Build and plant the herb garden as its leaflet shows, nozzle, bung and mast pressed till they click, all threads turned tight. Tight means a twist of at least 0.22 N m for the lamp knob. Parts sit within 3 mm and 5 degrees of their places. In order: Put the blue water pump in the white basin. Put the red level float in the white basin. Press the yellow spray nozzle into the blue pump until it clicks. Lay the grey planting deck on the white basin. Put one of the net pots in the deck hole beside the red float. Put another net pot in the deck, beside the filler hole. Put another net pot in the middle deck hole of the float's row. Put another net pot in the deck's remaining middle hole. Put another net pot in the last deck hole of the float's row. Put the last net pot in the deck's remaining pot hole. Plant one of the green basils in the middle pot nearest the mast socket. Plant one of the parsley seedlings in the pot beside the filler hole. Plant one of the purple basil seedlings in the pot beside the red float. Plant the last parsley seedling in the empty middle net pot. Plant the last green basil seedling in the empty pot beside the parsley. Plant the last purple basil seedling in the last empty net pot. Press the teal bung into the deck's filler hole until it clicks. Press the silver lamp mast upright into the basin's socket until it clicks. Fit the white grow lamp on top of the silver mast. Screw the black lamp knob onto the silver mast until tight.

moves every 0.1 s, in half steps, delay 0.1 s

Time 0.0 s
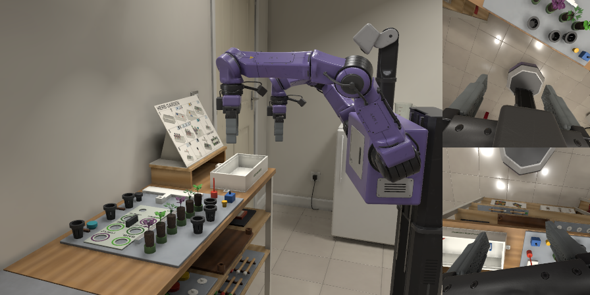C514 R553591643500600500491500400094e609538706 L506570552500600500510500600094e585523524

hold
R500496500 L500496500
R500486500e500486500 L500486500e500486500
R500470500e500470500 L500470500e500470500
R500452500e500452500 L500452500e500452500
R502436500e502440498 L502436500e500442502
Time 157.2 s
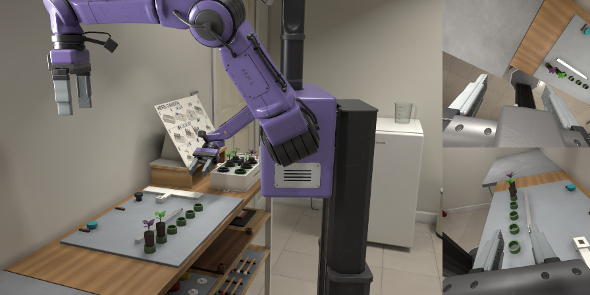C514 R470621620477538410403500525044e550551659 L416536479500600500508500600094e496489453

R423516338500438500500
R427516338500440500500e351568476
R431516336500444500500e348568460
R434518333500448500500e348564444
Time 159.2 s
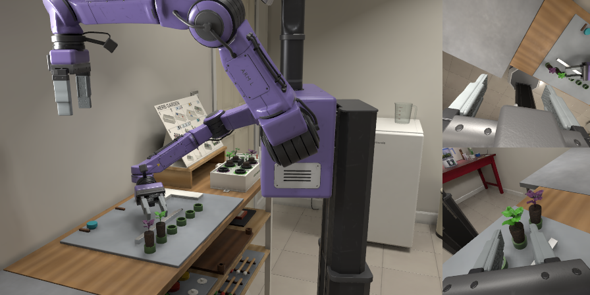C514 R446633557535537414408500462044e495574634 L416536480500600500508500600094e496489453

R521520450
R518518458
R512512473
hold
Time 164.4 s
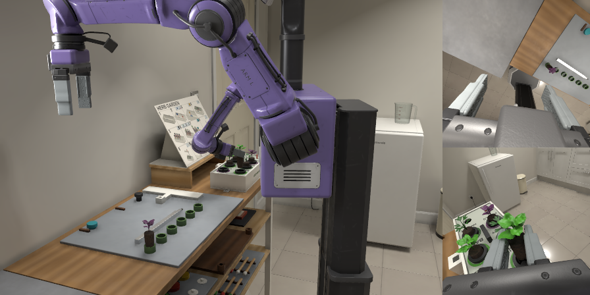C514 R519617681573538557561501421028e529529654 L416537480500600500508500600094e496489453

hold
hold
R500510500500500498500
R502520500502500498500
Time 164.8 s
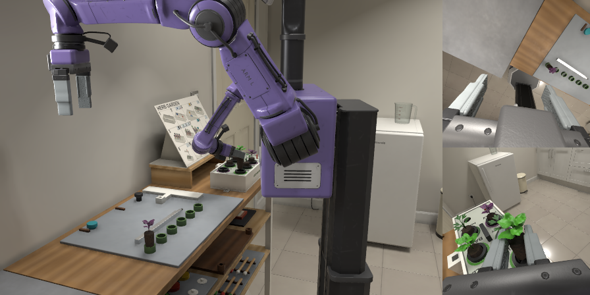C514 R519617680573538557561501421028e528529654 L416536480500600500508500600094e496489453

R502536498
R502548498
R500558500e497558512
R500560500e501558512
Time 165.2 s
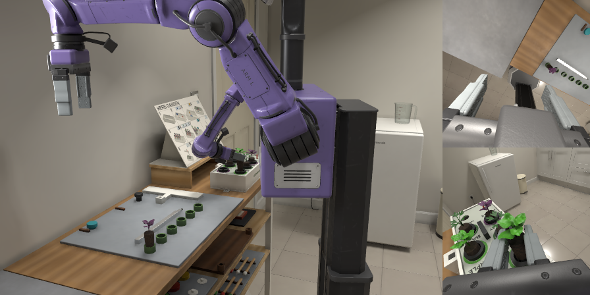C514 R519622680574537557561501421028e527535655 L416536479500600500508500600094e496489453

R500554500e503550510
R502542500e501538506
R500526500
hold
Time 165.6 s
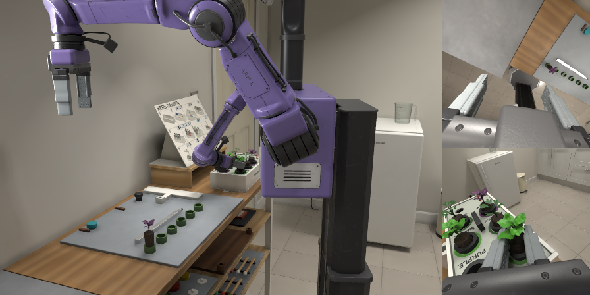C514 R519630680574537557561501421028e526542656 L416536480500600500508500600094e496489453

R500506500
hold
hold
hold
R500502500500500500510
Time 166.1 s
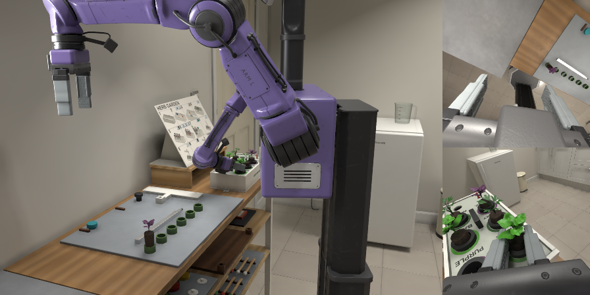C514 R519631680573537557561501421028e526542657 L416536479500600500508500600094e496489453

R500502500500500500506
hold
hold
hold
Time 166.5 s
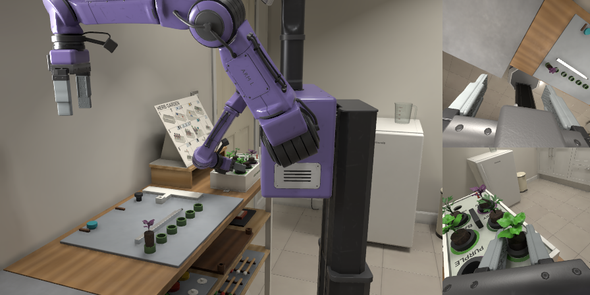C514 R519631680574537557561501421034e526542656 L416537479500600500508500600094e496489453

hold
R481490486
R461480469
R437468452
R424462439500502500500e427468469
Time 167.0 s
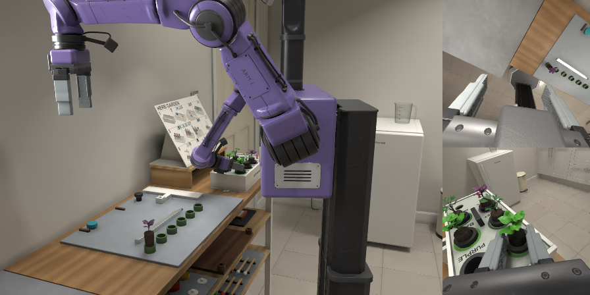C514 R515629677573537557561501421034e522540655 L416536480500600500508500600094e496489453

R417456423500508500500e414466458
R409454410500516500500e405466447
R402464393500526500500e387470428
R392480373498536500500e373488411
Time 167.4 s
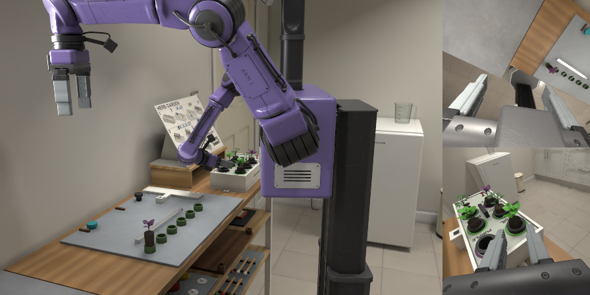C514 R503623667576537554558501418034e512536650 L416536479500600500508500600094e496489453

R384494356498546500500e370504397
R383504344498552500510e375520387
R384510336498558500500e389532384
R388512332498562502500e405542386
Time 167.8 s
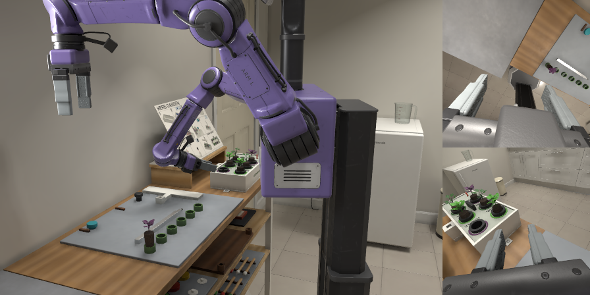C514 R485622644587536533535501406044e489536632 L416537479500600500508500600094e496489453

R392512329498568502500e419550387
R394512325498572502500e436556393
R397510323498574502500e449560404
R399510318498576502500e463566423
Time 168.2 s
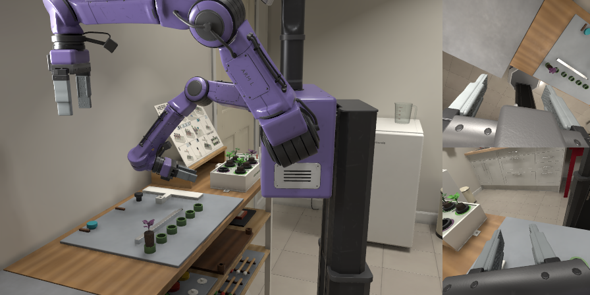C514 R469624618593537500500501400044e477544616 L416536479500600500508500600094e496489453

R405510316498576502500
R409510314498576502500
R413510313498576502500
R417508313498574500500
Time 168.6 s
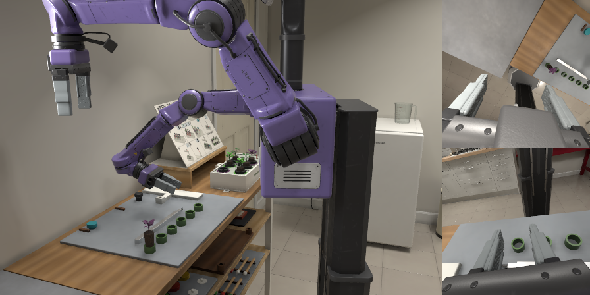C514 R456625594588538470467501405044e474551608 L416537479500600500508500600094e496489453

R420508312498572500500
R424508312500568500500
R431514314500562500500
R439520321500554502500
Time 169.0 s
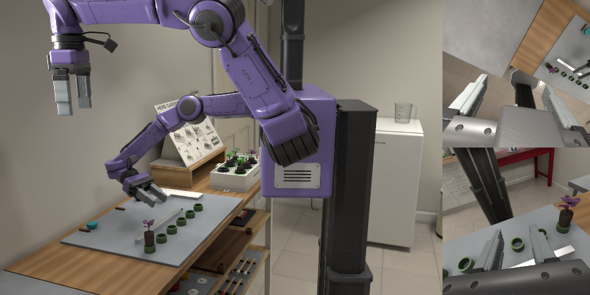C514 R443627563570537438434501425044e472556600 L416536479500600500508500600094e496489453

R452532352500540502500
R466538389500528502500
R480534434
R489522467500510500500
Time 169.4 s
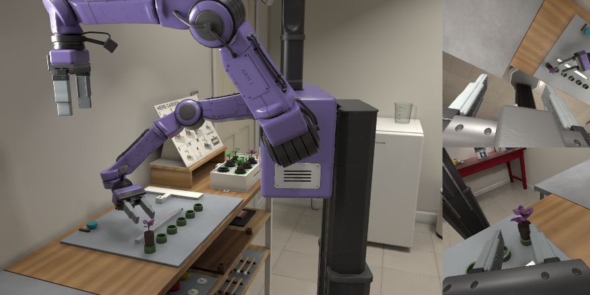C514 R437631543558537427422500438044e472560593 L416537479500600500508500600094e496489453

hold
hold
hold
hold
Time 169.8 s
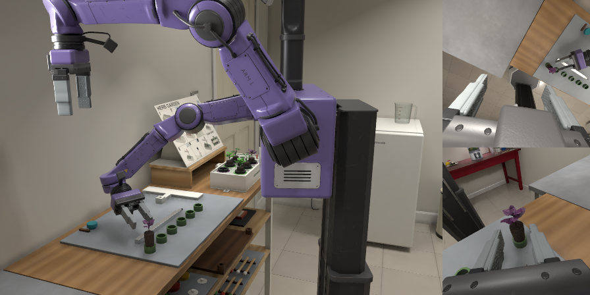C514 R437633541556537426420500440044e472561593 L416536479500600500508500600094e496489453

R505504493
R513508485
R525516470
R532520459
R534520459
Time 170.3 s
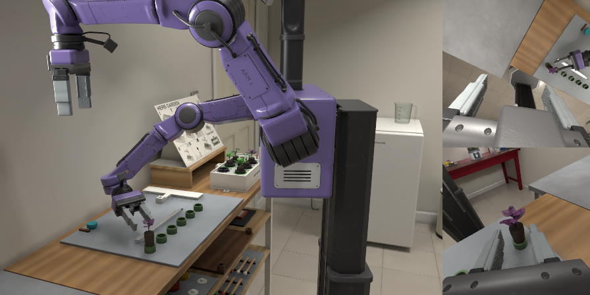C514 R439634539556537426420500440044e471560592 L416537480500600500508500600094e496489453

R529518465
R518512476
hold
R504502496
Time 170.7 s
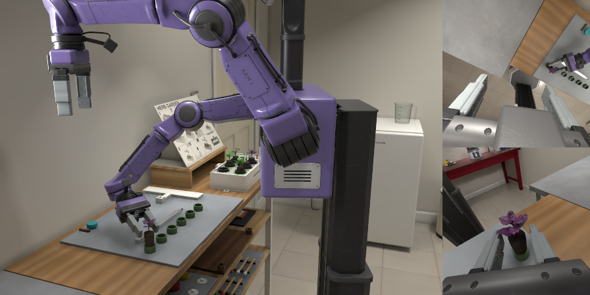C514 R443637533556537426420500440044e471559590 L416537479500600500508500600094e496489453

R502500500500500500481
hold
hold
hold
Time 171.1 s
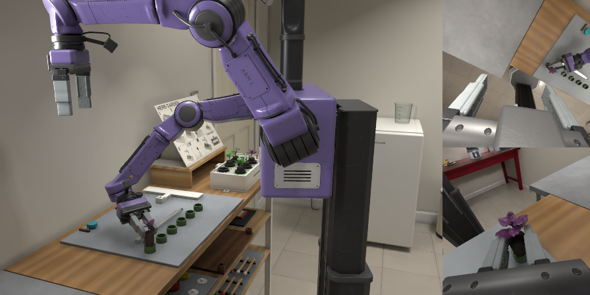C514 R443637533556537426420500440028e471559590 L416537479500600500508500600094e496489453

R500500500500500500495
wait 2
R500474500
R503450508500498500500
R506430548500492500500
R517428597500482500500e502432542
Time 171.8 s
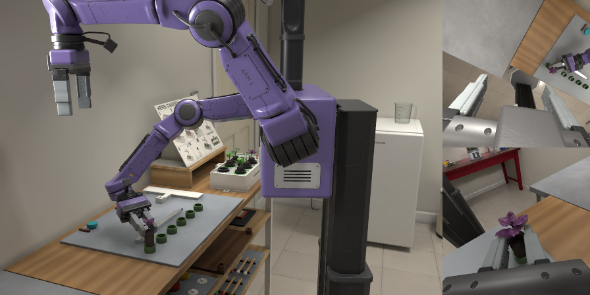C514 R443633534556537426420500439028e471553592 L416537479500600500508500600094e496489453

R527442644500472500500
R534456672500462500500
R541472687500454498500
R546478693500448498500
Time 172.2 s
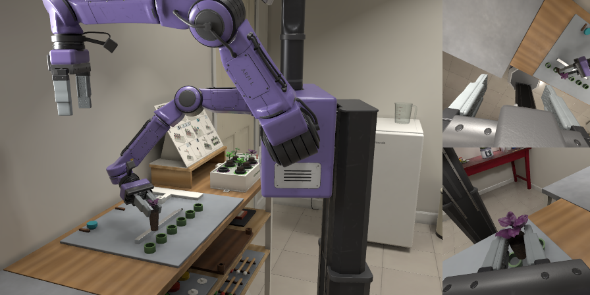C514 R446625550563538432427500432028e472547598 L416536479500600500508500600094e496489453

R550482696502444498500
R554484696502440500500
R558484697502436500500
R560484697500434498500
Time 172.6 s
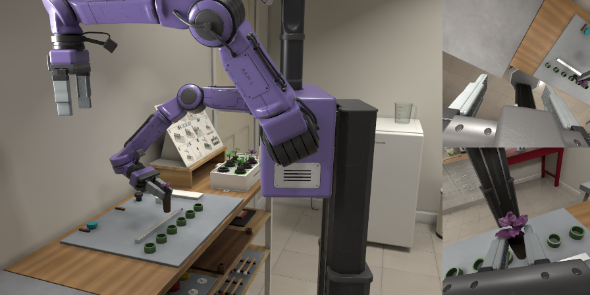C514 R454622582581538454451500413028e474546608 L416537479500600500508500600094e496489453

R564484697500432498500
R566482697502430498500
R568482695502430498500
R570480694502430498500e538456567
